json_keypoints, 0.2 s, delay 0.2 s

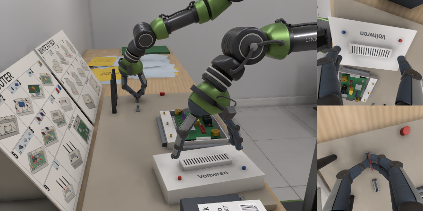R 612 -283 47, -16 -16 -97, -98 15 14, 0, tips 0 -7 144, 12 6 146, -12 8 146. L 474 240 97, -1 0 -100, 99 17 -1, 126, tips 0 75 145, 12 -74 146, -12 -74 146. Base. Camera 643 804 435, -10 -92 -38, -99 11 -1
{"right": {"points": [631.5, -264.7, 164.1, 622.0, -284.8, 45.7, 602.4, -281.8, 48.5], "thumb": [0.0, -6.7, 144.3], "index": [11.5, 6.5, 146.0], "middle": [-11.5, 8.4, 145.9]}, "left": {"points": [475.5, 240.0, 217.0, 546.3, 252.0, 96.3, 402.4, 227.0, 97.7], "thumb": [0.0, 74.9, 145.0], "index": [11.5, -74.3, 146.5], "middle": [-11.5, -74.2, 146.3]}, "base": [0.0, 0.0, 0.000]}

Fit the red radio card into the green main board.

{"right": {"points": [621.4, -248.1, 208.5, 612.1, -268.3, 90.1, 592.0, -265.2, 92.9], "thumb": [0.0, 13.5, 132.9], "index": [11.5, -10.6, 138.1], "middle": [-11.5, -7.7, 137.7]}, "left": {"points": [475.2, 240.3, 217.0, 546.1, 252.3, 96.4, 402.3, 227.2, 97.7], "thumb": [0.0, 74.5, 145.1], "index": [11.5, -74.2, 146.5], "middle": [-11.5, -74.1, 146.4]}, "base": [0.0, 0.1, 0.000]}
